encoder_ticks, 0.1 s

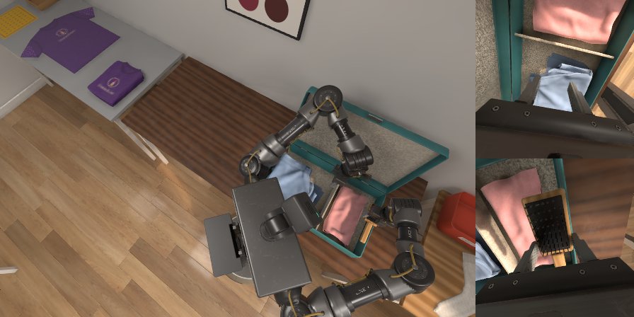R joints 102 -1 -114 67 -72 20 116, 600 -51 141, 0 0 -100, 67 -74 0, 63. L joints 121 24 -109 118 -71 22 135, 455 160 252, 0 0 -100, -75 -66 0, 54. Torso joints 729. Base. Camera -48 -41 1261, 7 39 -92, 97 -24 -3
3205,2039,752,2806,1226,2276,3365,63,3424,2316,808,3394,1238,2296,3584,54,729,0,0,2048

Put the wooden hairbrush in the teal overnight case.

3218,2011,730,2827,1256,2291,3422,53,3424,2316,808,3395,1238,2296,3585,54,729,0,0,2048
